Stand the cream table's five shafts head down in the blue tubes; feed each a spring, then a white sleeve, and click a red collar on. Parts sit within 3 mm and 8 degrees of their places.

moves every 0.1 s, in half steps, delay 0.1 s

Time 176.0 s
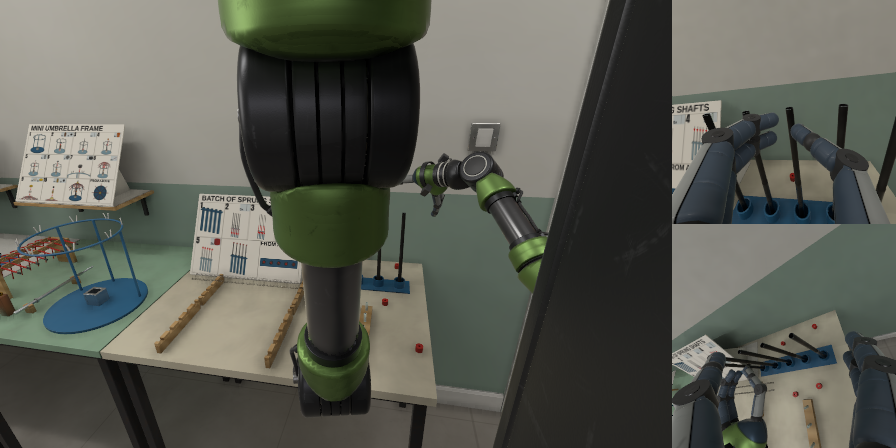C524 R552578469482565574586547480126t500425646i512574647m488574647e594584347 L510602476505503600595532495015t500517645i512485646m488485646e497600335

L445594475482520579500
L444596477478522577500
L442596481473524576500
L441596479468524573500
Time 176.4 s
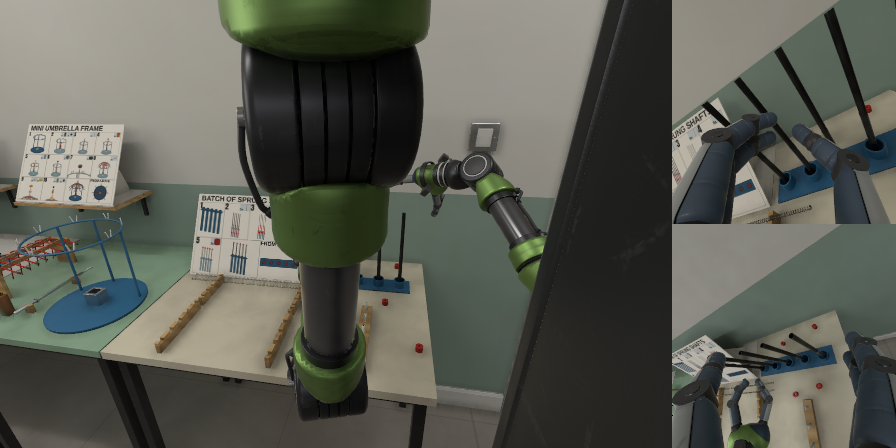C524 R552578469482565574586547480126t500425646i512574647m488574647e594584347 L501618472512516598570569480016t500517645i512484647m488484646e495600336

L441594479464526572500
L441594477459528567500
L442588475455530566500
L449584474451530562500
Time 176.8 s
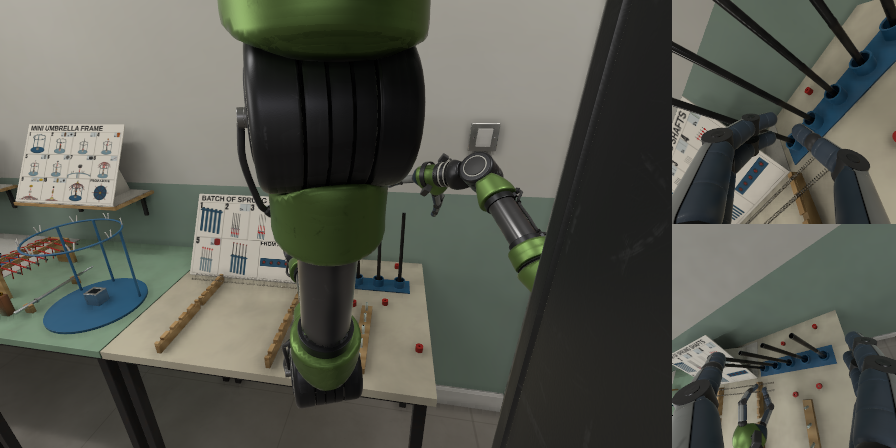C524 R552578469482565574586547480126t500425646i512574647m488574647e594584347 L491634469516540590533584457016t500517645i512484647m488484646e493598342

L462576478450532557500
L476568484451532553500
L490558498461526540500
L498548510474518525500
